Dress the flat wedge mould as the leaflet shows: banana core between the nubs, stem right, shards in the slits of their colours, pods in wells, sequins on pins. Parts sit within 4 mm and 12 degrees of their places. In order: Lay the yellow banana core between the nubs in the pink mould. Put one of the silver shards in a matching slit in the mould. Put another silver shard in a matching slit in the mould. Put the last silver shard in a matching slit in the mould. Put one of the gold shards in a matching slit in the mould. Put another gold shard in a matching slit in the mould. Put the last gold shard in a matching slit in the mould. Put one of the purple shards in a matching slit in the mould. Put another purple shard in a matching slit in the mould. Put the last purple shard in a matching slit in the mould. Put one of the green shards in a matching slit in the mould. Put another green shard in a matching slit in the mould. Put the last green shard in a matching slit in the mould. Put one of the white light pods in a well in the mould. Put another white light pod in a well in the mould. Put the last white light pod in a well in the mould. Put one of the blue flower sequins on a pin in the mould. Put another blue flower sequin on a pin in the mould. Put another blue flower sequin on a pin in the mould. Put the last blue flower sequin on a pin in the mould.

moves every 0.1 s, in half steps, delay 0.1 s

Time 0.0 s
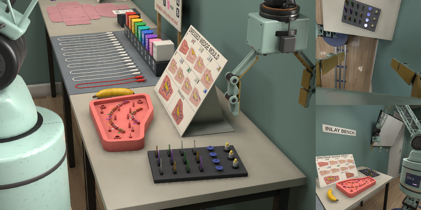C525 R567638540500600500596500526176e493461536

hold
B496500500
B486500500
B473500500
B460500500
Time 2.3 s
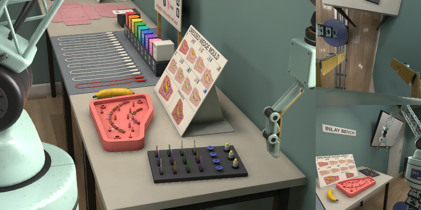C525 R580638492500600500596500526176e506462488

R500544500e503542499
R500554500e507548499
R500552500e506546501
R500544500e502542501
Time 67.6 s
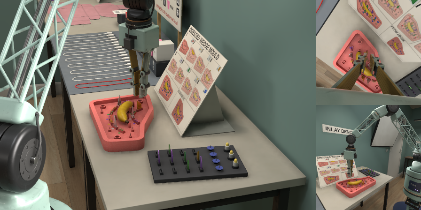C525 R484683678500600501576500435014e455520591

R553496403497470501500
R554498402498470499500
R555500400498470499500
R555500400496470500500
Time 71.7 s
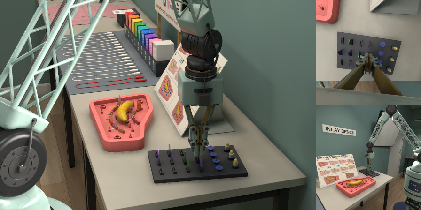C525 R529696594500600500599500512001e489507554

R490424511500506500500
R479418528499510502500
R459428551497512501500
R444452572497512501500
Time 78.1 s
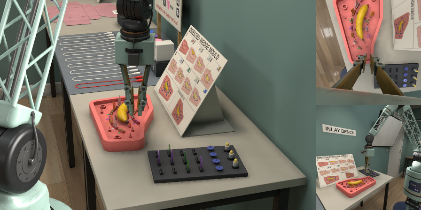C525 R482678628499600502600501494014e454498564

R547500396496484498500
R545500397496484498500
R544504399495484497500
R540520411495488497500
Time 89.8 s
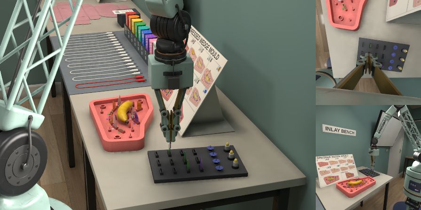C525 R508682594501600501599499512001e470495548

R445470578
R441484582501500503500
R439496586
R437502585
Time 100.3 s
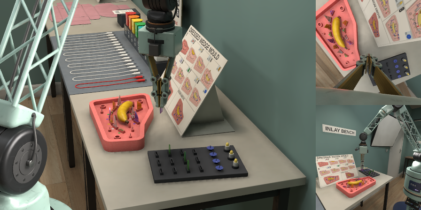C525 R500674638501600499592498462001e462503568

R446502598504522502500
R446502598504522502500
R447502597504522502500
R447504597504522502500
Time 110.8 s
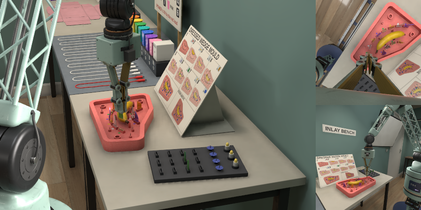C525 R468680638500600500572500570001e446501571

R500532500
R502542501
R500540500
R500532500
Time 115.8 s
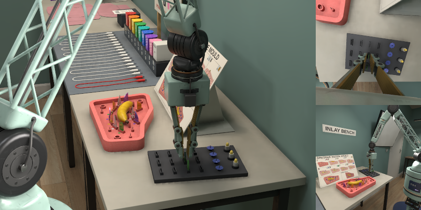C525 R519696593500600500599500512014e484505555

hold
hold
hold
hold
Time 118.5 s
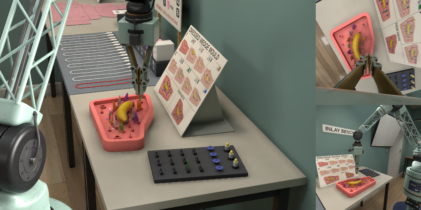C525 R483674662500600498597499474001e453510581

R479528541
R492526516
R499520502
R500510500504500502500
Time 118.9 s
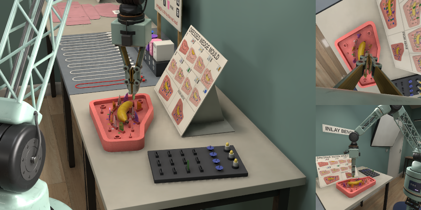C525 R478679672501600499596499471001e450516589

hold
R502500501
hold
hold
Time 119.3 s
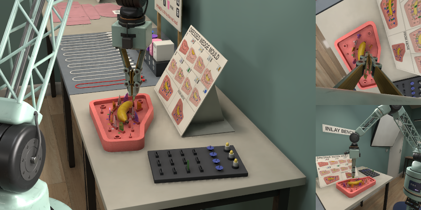C525 R478680672500600500596500471001e451516588

R500516500
R499532502
R499542502
R498540499
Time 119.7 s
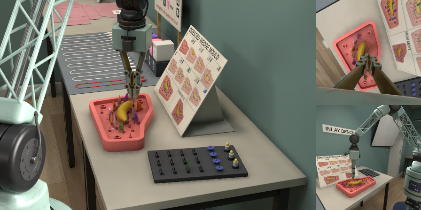C525 R478682672500600500596500471001e452518590

R501532498
R500522500
R500514500
R500514500
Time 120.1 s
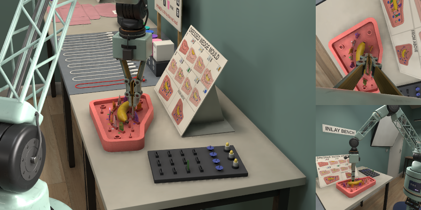C525 R478690672500600500596500471001e453521594

R500512500
R500510500
hold
hold
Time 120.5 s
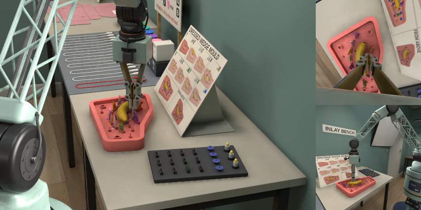C525 R478693672500600500596500471001e453522595

R500502500500500500514
R500500500500500500508
hold
hold
hold
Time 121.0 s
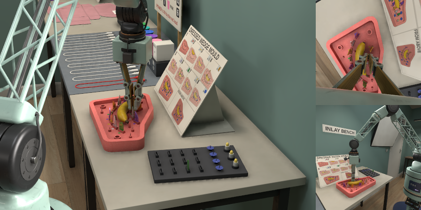C525 R478693672500600500596500471007e453522595

hold
hold
hold
R500480500
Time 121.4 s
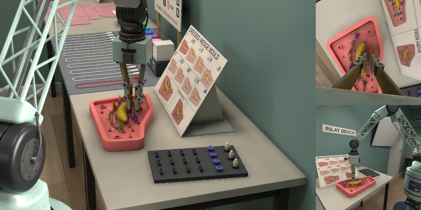C525 R478693672500600500596500471014e453522595

R501458498
R504440488500498500500
R512440477500494500500
R524454447499492502500
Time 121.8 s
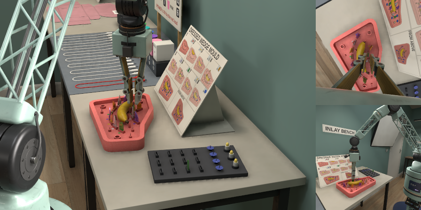C525 R478685671500600500596500472014e452518590

R536472424497490501500
R544490408497488501500
R544496403498486499500
R546500404498486499500
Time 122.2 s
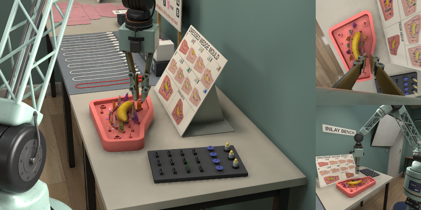C525 R485678656500600501598500479014e455509579

R543500405497488501500
R546500404496488500500
R547500403496488498500
R546500404496488498500
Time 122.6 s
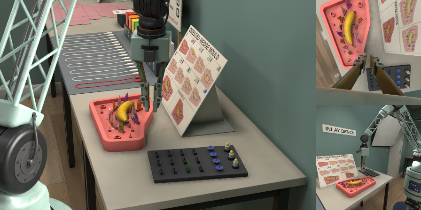C525 R495679635499600502599501489014e461503567

R546500404496486500500
R545500406496486500500
R544500403496488498500
R544500403496488498500
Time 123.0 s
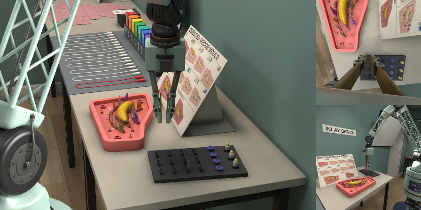C525 R505678615499600502600501499014e467498556

R546500404495488497500
R546502404495488497500
R544506408496488498500
R538520420496492498500
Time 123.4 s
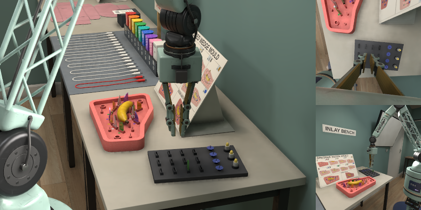C525 R514679594499600502600501509014e472495545

R528536440
R516540468
R506532487
R501520498
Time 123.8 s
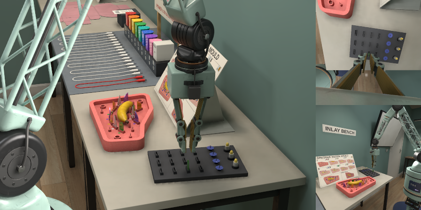C525 R520685581499600502599501512014e480496541

hold
hold
hold
R502512501
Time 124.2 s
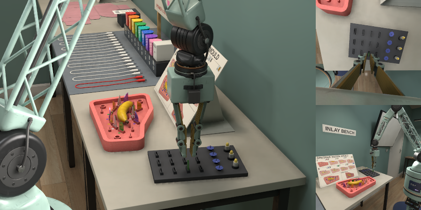C525 R520687580500600500599500512014e481498543

R500522500
R500530500
R500528500
R502526501
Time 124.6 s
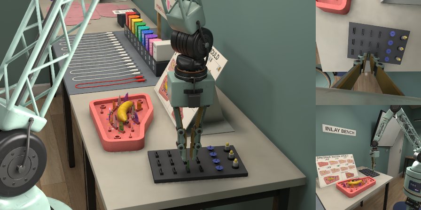C525 R520691580500600500599500512014e483500545

R500520500
R498512499
hold
hold
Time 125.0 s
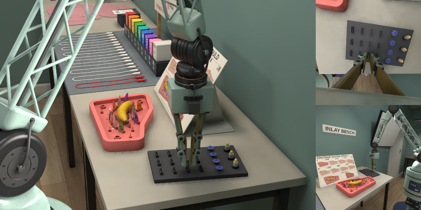C525 R521696580500600500599500512014e486503548

R500500500500500500486
hold
hold
hold
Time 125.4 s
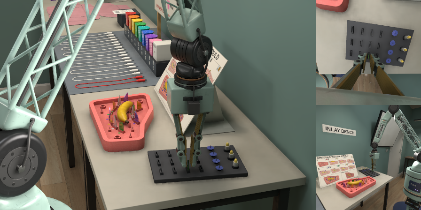C525 R520696580500600500599500512011e486503548

hold
hold
R500476500
R499450502
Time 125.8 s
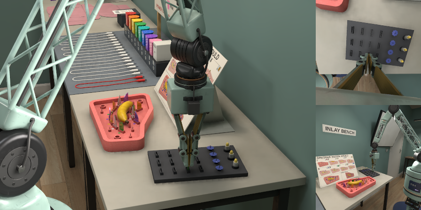C525 R520696580500600500599500512001e486503548

R491424513500502500500
R481418529500504500500
R462428553497506501500
R448452577499508502500
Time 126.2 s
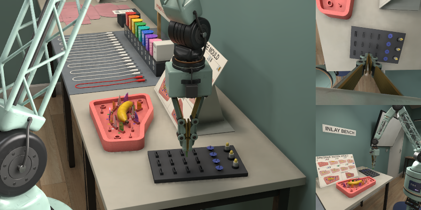C525 R518681583501600501599499510001e476495541

R439476590499506502500
R436488593501506503500
R434498597503508504500
R435502595503508504500
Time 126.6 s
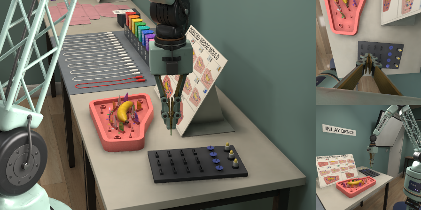C525 R506674601502600498600499505001e465493547

R435502595505506503500
R435502595505506503500
R433500594505508503500
R434502597503508504500
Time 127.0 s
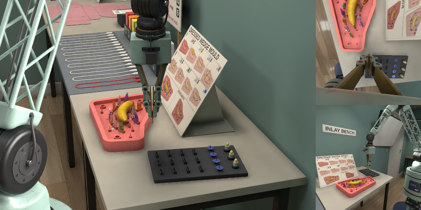C525 R493674621501600498600499499001e457496558

R432502596503506504500
R435502595503506504500
R433502594505508503500
R435502595505508503500
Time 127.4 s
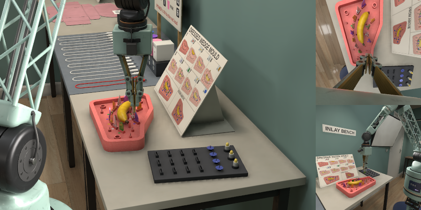C525 R479674641501600498600499494001e450501570

R433502594504506502500
R436504593504506502500
R440510584504506502500
R451518572505504503500
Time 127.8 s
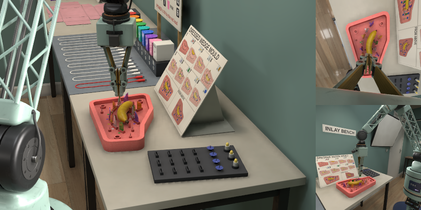C525 R465674661501600498599499489001e442507581

R468526546505502503500
R487528521
R497522505
R499512502
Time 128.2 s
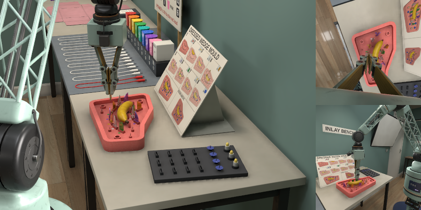C525 R458679671501600499599499487001e439513588

hold
hold
hold
R500516500
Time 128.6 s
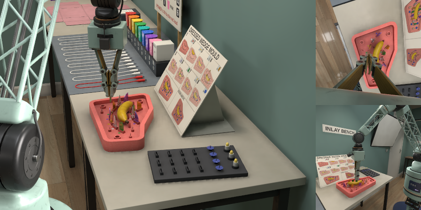C525 R458680671500600500599500487001e440513588

R500532500
R499542502
R500540500
R500532500
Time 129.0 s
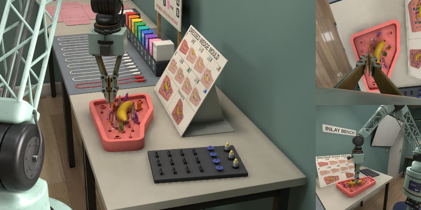C525 R457687671500600500599500487001e440516592

R500522500
R499516497
R500514500
R500512500
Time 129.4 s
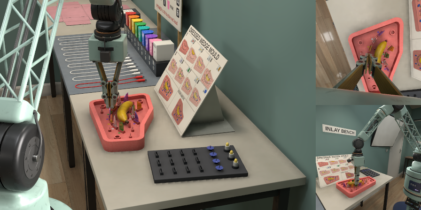C525 R458691671500600500599500487001e441519594

R500508500
hold
R500500500
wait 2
R500502500500500500514
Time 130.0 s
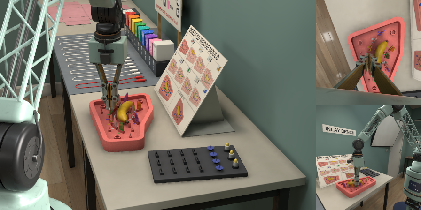C525 R458693671500600500599500487001e441520595

R500502500500500500508
hold
hold
hold
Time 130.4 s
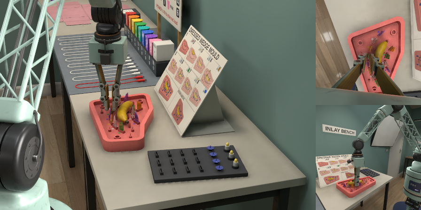C525 R458693671500600500599500487014e441520595

hold
R500478500
R501454498
R509436491
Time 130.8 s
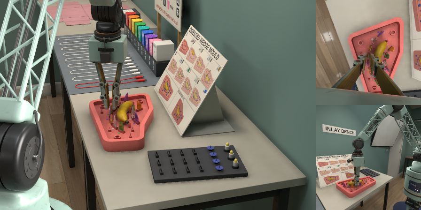C525 R458690671500600500599500487014e441519595

R523438485500496500512
R549454469499494502500
R574474454497494501500
R590492445497494501500
